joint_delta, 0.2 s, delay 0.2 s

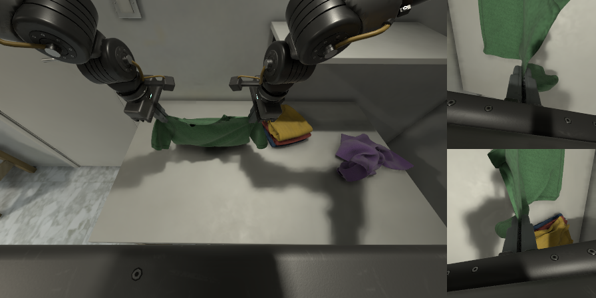R joints 130 16 -120 122 -50 6 -87, 490 -89 224, 28 16 -95, 94 16 31, 3. L joints 132 31 -124 126 -52 5 -99, 492 186 224, 28 -16 -94, -94 17 -31, 3. Torso joints 668. Base. Head 0 54. Camera 123 0 573, 58 0 -81, 0 -100 0

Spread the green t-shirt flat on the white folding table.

R459473490537506504573503 L461477482541507500568502 T499 E500500
